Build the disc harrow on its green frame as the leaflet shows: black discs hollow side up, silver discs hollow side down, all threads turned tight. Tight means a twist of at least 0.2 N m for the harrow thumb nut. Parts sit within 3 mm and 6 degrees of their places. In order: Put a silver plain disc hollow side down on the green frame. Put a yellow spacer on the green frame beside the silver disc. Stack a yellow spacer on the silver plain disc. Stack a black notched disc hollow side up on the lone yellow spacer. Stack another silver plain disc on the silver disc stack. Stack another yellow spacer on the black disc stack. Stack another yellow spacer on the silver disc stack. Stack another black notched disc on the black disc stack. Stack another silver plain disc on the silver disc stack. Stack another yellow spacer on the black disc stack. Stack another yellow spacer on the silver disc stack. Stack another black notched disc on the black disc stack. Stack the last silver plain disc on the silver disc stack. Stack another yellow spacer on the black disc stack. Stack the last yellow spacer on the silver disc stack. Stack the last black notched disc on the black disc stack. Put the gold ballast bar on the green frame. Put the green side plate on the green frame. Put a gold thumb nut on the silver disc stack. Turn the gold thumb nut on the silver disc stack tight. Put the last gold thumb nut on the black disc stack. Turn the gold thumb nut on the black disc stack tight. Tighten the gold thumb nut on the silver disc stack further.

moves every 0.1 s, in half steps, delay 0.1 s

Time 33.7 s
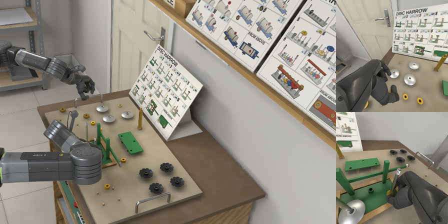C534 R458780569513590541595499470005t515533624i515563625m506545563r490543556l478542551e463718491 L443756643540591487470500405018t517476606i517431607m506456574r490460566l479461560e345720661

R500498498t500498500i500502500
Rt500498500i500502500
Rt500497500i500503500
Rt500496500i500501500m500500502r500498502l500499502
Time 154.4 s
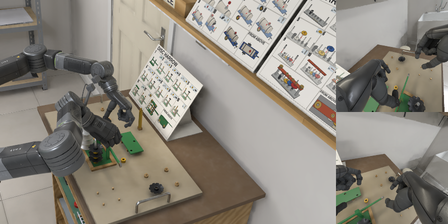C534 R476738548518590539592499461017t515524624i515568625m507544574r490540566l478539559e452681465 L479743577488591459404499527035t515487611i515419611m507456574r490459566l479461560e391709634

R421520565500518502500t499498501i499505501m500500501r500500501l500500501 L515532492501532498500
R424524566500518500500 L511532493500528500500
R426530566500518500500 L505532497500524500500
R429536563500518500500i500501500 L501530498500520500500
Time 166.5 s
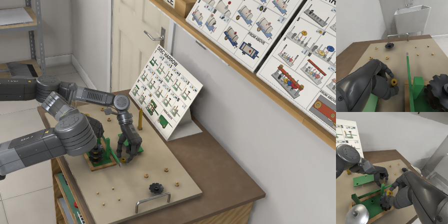C534 R458750569513590541595500470005t515533624i516562625m507545563r490543556l478542551e456686488 L486781575474591466420500560017t515475624i515431625m507456575r490460566l478461560e404730612

R498528500
R498534500 Lt500496500i500503500
R498536500 Lt500497500i500503500
R498530499 Lt500497500i500503500
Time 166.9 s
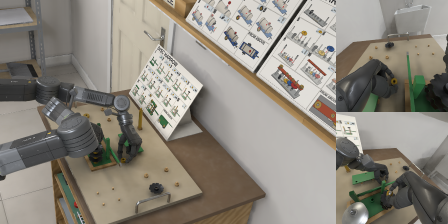C534 R458757569513590541595500470005t515533624i516562625m507545563r490543556l478542551e457689489 L486782576475591466420500560010t515470624i515434625m507456575r490460566l478461560e404731612

R498520499t501509498i501492498 Lt500497500i500503500
R498510500t500503499i500497499 Lt500497500i500503500
Rt500499500i500501500 Lt500499500i500502500
Rt500499500i500501500 Lt500497499i500503499m500500499
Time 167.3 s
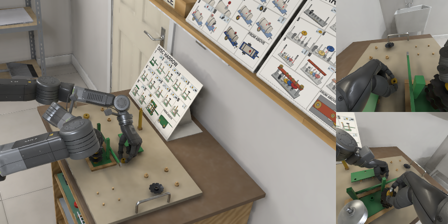C534 R458761569513590541596500470006t515532625i516562625m507545563r490543556l478542551e458692490 L487782576475591466420500560007t515468624i515436625m507456575r490460566l478461560e404731612

Rt500498500i500502500 Lt500493498i501507498m500500497r500500497l501500498
Rt500498500i500502500 Lt501489497i502510497
Rt500495500i500504500m500500502r500499501l500499501 Lt501490497m500500497r500500497l501500497
Rm500499505r500497503 Lt501490497i501510497m500500497r500500497
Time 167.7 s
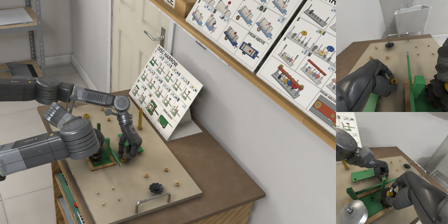C534 R458761569513590541595500470010t515530625i516565625m507545563r490542556l478542551e458693490 L487782576475591466420500560005t515467624i516438625m507456572r490460563l479461558e404731612

Rm499500506r500498506l501498505 Lt501490497m500500497l501500497
Rm499500506r500499504l501499504 Lm500500497r500500497
Ri499500500m500499505r500500503l501498504 Lm500500497r500500497l500500498
Rm500499504r500501504l500499504 Lm500500497l500500498
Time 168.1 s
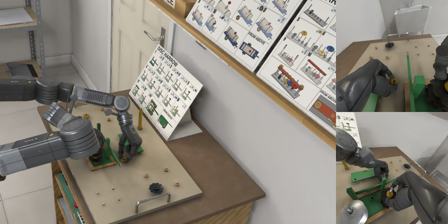C534 R458761569513590541595500470015t515526625i516568626m506544570r490540561l479540555e458692490 L487782576475591466420500560005t515466624i515438625m507456568r490460560l479461555e404731612

R498496499m500499503r500500504l500500504 Lm500500497r500499497l500500498
Rm500500502
Rr500500502 Lm500500497l500499499
hold
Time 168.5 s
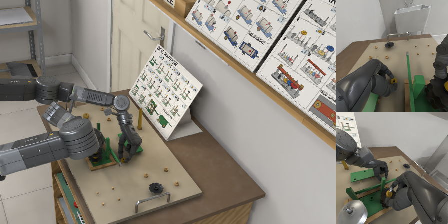C534 R458761569513590541595500470014t515526625i515568626m506543574r490540565l478539559e458692490 L487782576475591466420500560005t515466624i515438625m507456565r490459557l479461553e404731612

Lm500499498r499499499l500499499
R498496500
R498490500 L496490499
R498480499 L496478499r500498499l500499499
R498468492 L496464501
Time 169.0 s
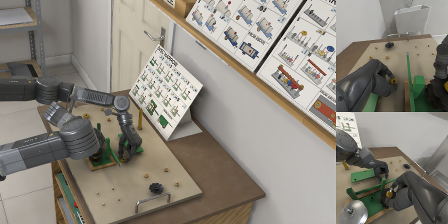C534 R458760569513590541595500470015t515526625i515568626m507543574r490540566l478539559e458692490 L486782575474591466420500560005t515466624i515438625m507455562r490459556l478459552e404731612

R502462481t500498500i500502500 L496454501500498500500
R522456464500502500500t500492500i500507500 L490438502500490500500
R545456450500506500500t500487500i500513500 L483428506500480500500e470454563
R567470444500510500500 L476428512500472500500
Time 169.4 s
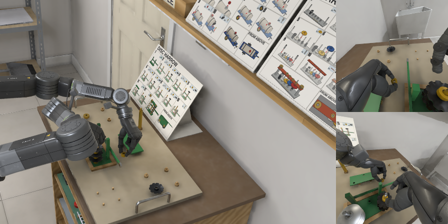C534 R459754566513590541595499470016t515525625i515569626m507543574r490540566l478539559e457689483 L486774576475591466419500559005t515466624i515438625m507455562r490457556l478459551e402726617

R580488447500512500500e497506431 L470438512500466500500
R589504451500514500500 L468446512500464500500
R589512453500516500500 L468450512500464500500
R588522456500518500500 L468456512498464500500
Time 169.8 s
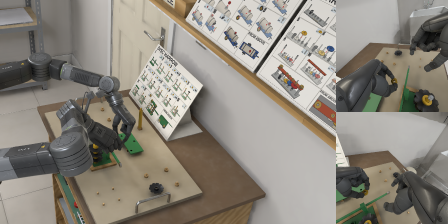C534 R477749553516590540592500462034t515513625i515581626m506543574r490540566l478539559e457690468 L481759578485591461407500537005t515466624i515438625m507455562r490457556l478459551e392714632

R587524460500518498500 L468458512498464500500
R587530462500518498500 L468458512500464500500e460430520
R586532464500518498500e506522499 L469458510500464500500
R579536468500516500500 L469460510498464500500
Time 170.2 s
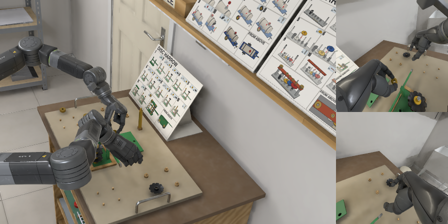C534 R497755544521591537587500450034t515513625i515581626m506543574r490540566l478539559e457696462 L475750581496591458401500510005t515466624i515438625m507455562r490457556l478459551e383701640

R571536472500514498500 L470460512498464500500
R562538476500512498500 L468464512500464500500
R547534482501508498500 L467464510500464502500
R532532488 L467464510500462502500e471438482
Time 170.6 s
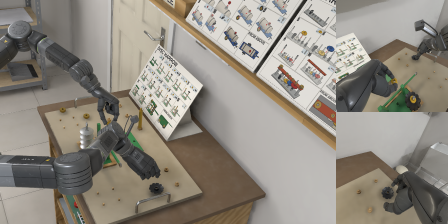C534 R512763538525591534581500442034t515513625i515581626m506543574r490540566l478539559e459701463 L470743583506591458401501487005t515466624i515438625m507455562r490457556l478459551e374686640

R519530493500502500500 L467466510500462502500e472442480
R507522496 L467466510500464500500e473450482
R500514500 L466468513500464500500
R498504500 L462470513500464500500
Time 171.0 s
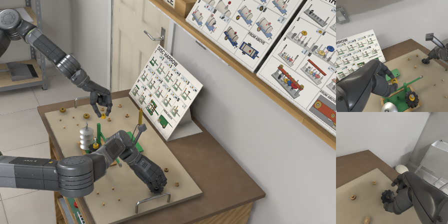C534 R519771535525591534580500440034t515513625i515581626m506543574r490540566l478539559e460704464 L463735585518591462410500457005t515466624i515438625m507455562r490457556l478459551e367673637

R498502500 L460472514500464500500
L458476514500464500500
L454482515500462502500e477468481
R496498501 L454500513500464502500e483472482
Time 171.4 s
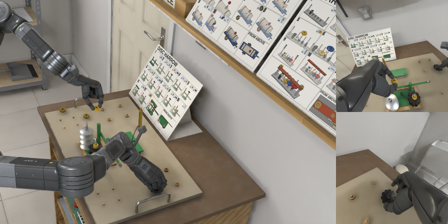C534 R519772535526591534580500440034t515513625i515581626m506543574r490540566l478539559e460705464 L455729589528590468425501434005t515466624i515438625m507455562r490457556l478459551e361666634

L456516513500464502500e496490493
L466532511500466500500e516508498
L475542508500468500500
L484546504500474500500
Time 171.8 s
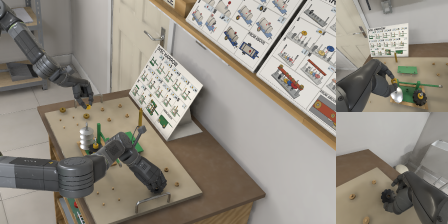C534 R519772535526591534580500440034t515513625i515581626m506543574r490540566l478539559e460705464 L447731592535591476443500418005t515466624i515438625m507455562r490457556l478459551e360664632

L492542500500478500500
L494538499500484500500
L496534499500490500500
L496526501
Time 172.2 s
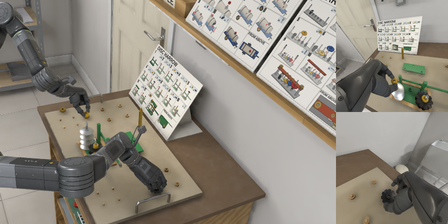C534 R519772535526591534580500440034t515513625i515581626m506543574r490540566l478539559e460705464 L445742593539590483460500408005t515466624i515438625m507455562r490457556l478459551e367665629

L496516501
L496508501
hold
L498500500
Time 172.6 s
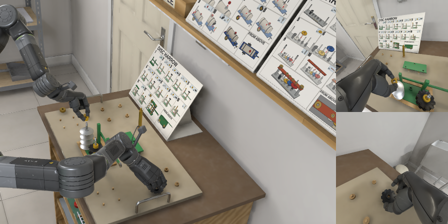C534 R519772535526591534580500440034t515513625i515581626m506543574r490540566l478539559e460705464 L445746593539591484462500408005t515466624i515438625m507455562r490457556l478459551e370667629

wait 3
L498498500500498500500
hold
L496498499500500500500
hold
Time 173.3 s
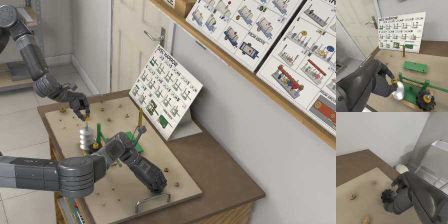C534 R519772535526591534580500440034t515513625i515581626m506543574r490540566l478539559e460705464 L445747593539591484463500407005t515466624i515438625m507455562r490457556l478459551e370667628

hold
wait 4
R500504500 L500504502
R500512500 L502510501e510514508
R500522500 L502512500e513522511
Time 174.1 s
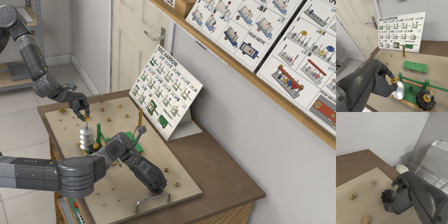C534 R519772535526591534580500440034t515513625i515581626m506543574r490540566l478539559e460705464 L445747593539591484462500407005t515466624i515438625m507455562r490457556l478459551e370667628

R500524500 L500510500e509520512
R498518500 L498510500e508514508
R498510500t500505500i500497500 L496510501
Rt500507500i500495500 L496514501
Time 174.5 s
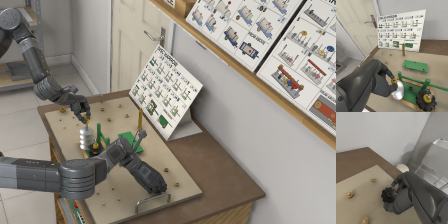C534 R520777535526591534580500440034t515513625i515581626m506543574r490540566l478539559e461707465 L446750593539591484462500407005t515466624i515438625m507455562r490457556l478459551e373671630

Ri500495500 L498520500e513524511
Rt500505500i500494500 L498522500e514532515
Rt500504500i500494500 L496524501e514530513
Rt500504500i500494500 L498518500e510520508
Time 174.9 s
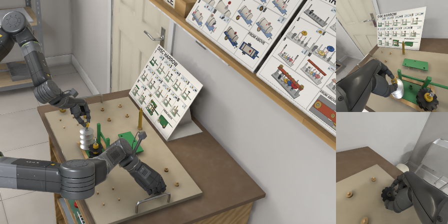C534 R520779535526591534580500440025t515520625i515575626m507543574r490540566l478539559e461708465 L446754593539591484462500407005t515466624i515438625m507455562r490457556l478459551e375675632

Rt500504500i500494500 L498510500t500493498i501508498
Rt500501500i500498500 L498506500t500498499i500503499
Rt501505499i501494499r500500499 Lt500501500i500499500
Rt501509498i502490498m500500497r500500497l501500498 Lt500501500i500499500
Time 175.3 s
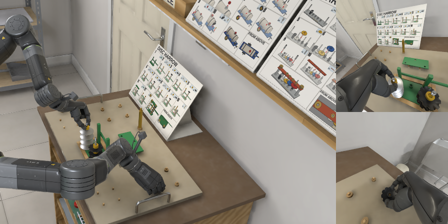C534 R520779535526591534580500440020t515522625i515571626m507543574r490540566l478539559e461708465 L446757593539591484462500407006t515467624i515437625m507455562r490457556l478459551e377678633

Rt501512497i502487497 Lt500501500i500498500
Rm500500497r500500497l501500497 Lt500502500i500498500
Rm500500497r500500497 Lt500503500i500497500
Rm500500497r500500497l501500498 Lt500504500i500498500m500501502r500501502l500501501
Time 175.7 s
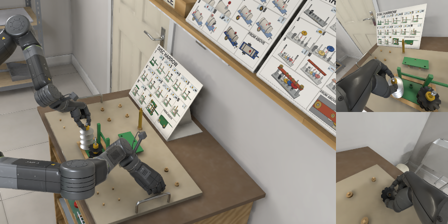C534 R520779535526591534580500440020t515522624i516571626m507543571r490540563l479539557e461708465 L446758593539591484462500407009t515469624i515435625m507455562r490457556l478459551e377678633

Rm500500497r500500497l500500498 L496498501t500504500m500501507r500502504l500501503
Lm499502507r500503505l501502506
Rm500500497r500501497l500500498 Lm499501507r500501506
L498496500m500501504l501500502
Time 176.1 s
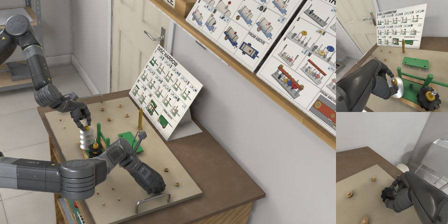C534 R520779535526591534580500440020t515522624i516571626m507543568r490540560l479539555e461708465 L446758593539591484462500407014t515473624i515433625m507456568r490459559l478460554e377678633

Rm500500497r500501498l500501498 Lm500500502r500500504l500500502
Lm500500502r500500502
Lr500500502
Rm500501499r499501499l500501499 Lm500499502l500500502
hold
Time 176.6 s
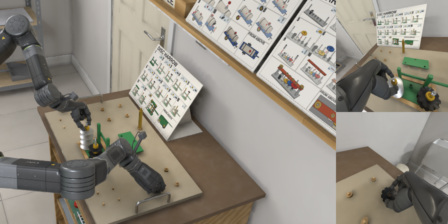C534 R520779535526591534580500440021t515522624i516571626m507544564r490542557l478541552e461708465 L446757593539591484462500407014t515474624i515433625m506457573r490459565l478461559e377678633

L496496501l501500501
R496490501m500501499r500501499l500501499 L496490501
R496482501 L498482500
R496472501 L500472502
R494468501 L506464507
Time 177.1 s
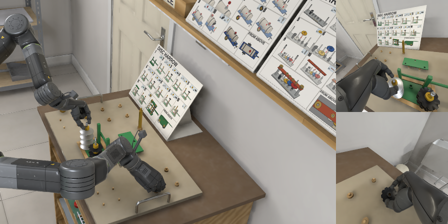C534 R520777535526591534580500440021t515522624i516571626m507545563r490543556l478542551e461707465 L446756593539591484462500407014t515474624i515433625m506457574r490459566l479461559e376677633

R482458509500498500500 L524454521503504503500
R464452519500494500500 L544450535504508507500t501503500i500497500e484486502
R446448530500492500500 L561452547505512511500e494492499
R433448537500490500500 L569460553507514513500t500503500e505502497
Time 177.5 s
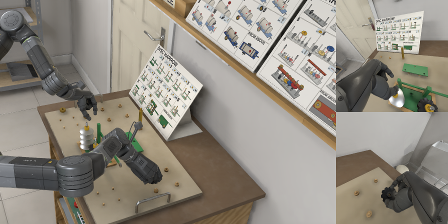C534 R516769537525590534581500441021t515522624i516571626m507545563r490543556l478542551e460703464 L451747597536592485460501408015t515474624i515432625m506457574r490459566l479461559e372674634

R426448541500488500500 L574470556510514514500t500501500e519512493
R421452540500486500500 L576474557510516514500e532518488
R422450542500484500500 L578478557512518514500e537520485
R422454542500484500500 L577482555512518514500e546526478
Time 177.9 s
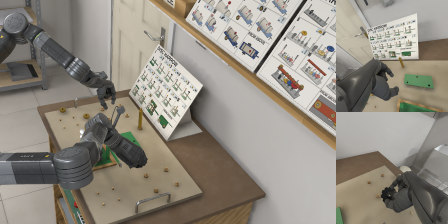C534 R499757547522590537586500450021t515522624i516571626m507545563r490543556l478542551e459697465 L469739610523597487449501414019t515477624i515430625m506456574r490459566l479461559e376676632

R420456542500484500500 L577488555510516516500e553534473
R420458542500484500500 L575492556510516514500e554538468
R420460542500486500500 L570498551509514510500
R418464543498486500500 L565504546508512508500
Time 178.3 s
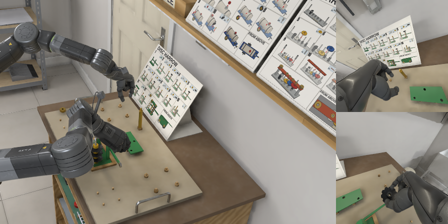C534 R482748556518590539592499460021t515522624i516571626m507545563r490543556l478542551e457691470 L486738623510599492438500421019t515477624i515430625m506456574r490459566l479461559e386683627

R424468541498488500500e490468544 L555508538508510506500
R429474538500490502500 L543512531505506505500
R438480532500492502500 L528518520503504503500
R447488527500494500500 L517524512
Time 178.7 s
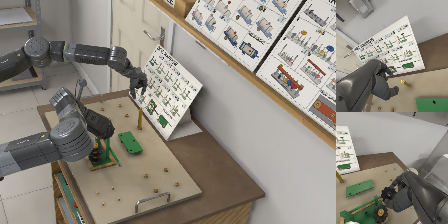C534 R466742565514590540595500468021t515522624i516571626m507545563r490543556l478542551e455684479 L497740631504600496433499425019t515477624i515430625m506456574r490459566l479461559e397693618

R462500522500496500500 L507520504
R471508515 L500514500
R483512506 L498508499
R492510502
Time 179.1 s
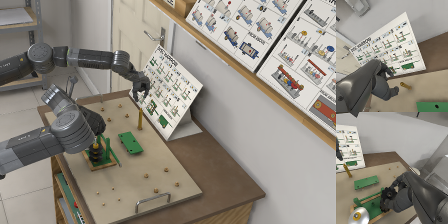C534 R458743569513591540595500470021t515522624i516571626m507545563r490543556l478542551e455683485 L499744632504600496433500426019t515477624i515430625m506456574r490459566l479461559e400697616

R498508499
hold
hold
hold
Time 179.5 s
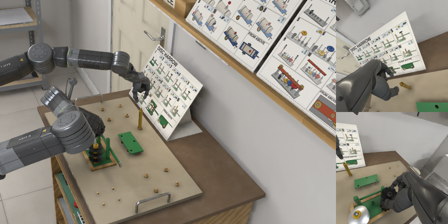C534 R458745569513591540595500470021t515522624i516571626m507545563r490543556l478542551e455684486 L499744632504600496433500426019t515477624i515430625m506456574r490459566l479461559e400698616

hold
R500498500
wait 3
Lt500501501i500498501m500500501
Lt500508502i501489502m499500509
Lt500521502i502481502m498487534
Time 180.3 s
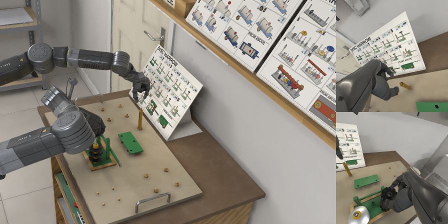C534 R458745569513591540595500470021t515522624i516571626m507545563r490543556l478542551e455684486 L499744632504600496433500426020t515478625i515428626m506457575r490459566l479461559e400698616

Lt500528499i505472499m497459547
Lt500526497i507476497m500446539
Lt500516497i506485497m502456516
Lt500508498m502474502
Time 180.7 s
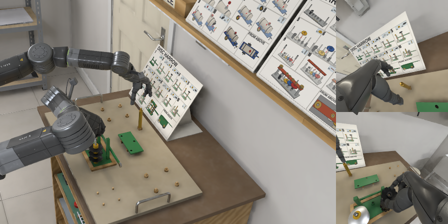C534 R458745569513591540595500470021t515522624i516571626m507545563r490543556l478542551e455684486 L499744632504600496433500426088t515508624i522397625m504412626r490459566l479461559e400698616

Lm501487499
hold
hold
R498504500 Lt500492502i500504501m500503500
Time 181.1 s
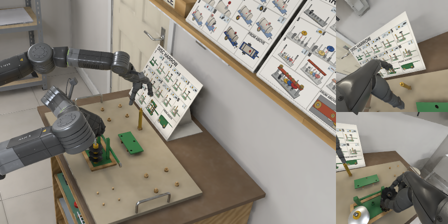C534 R458745569513591540595500470021t515522624i516571626m507545563r490543556l478542551e455684486 L499744632504600496433500426096t515512623i524395624m506394625r490459566l479461559e400698616

R498510500 Lt500487502i500509501m500509500
R498512499 Lt500485501i500512500m500512500
R498510499 Lt500489500m500512500
R498510499 Lt500491499i500508499m500512500
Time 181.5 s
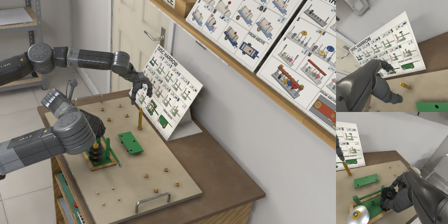C534 R458747569513591541595500470021t515522624i516571626m507545563r490543556l478542551e455685487 L499744632504600496433500426078t515498625i523407626m506404625r490459566l479461559e400698616

R498512500 Lt500489500i500511500m500512500
R498516500 Lt500487500i500513500m500512500
R498520500 Lt500488500i500512500m500512500
R498522499 Lt500491500i500512500m500512500
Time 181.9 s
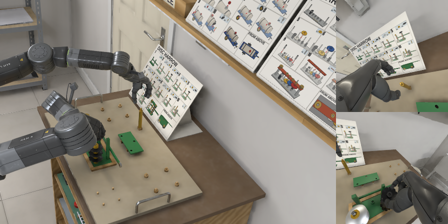C534 R458750569513591540595500470021t515522624i516571626m507545563r490543556l478542551e456686488 L499744632504600496433500426050t515485625i523420625m506419626r490459566l479461559e400698616

R498524499 Lt500500499i500501500m500502499
R498520499 Lt500495499i500503500m500503499r500500498l500500499
R498514500i501488497 Lt500498500i500503500m500503500r500500501l500500501
R498506500t500507499i500493498m500499503r500499502l500499501 Ll500500501
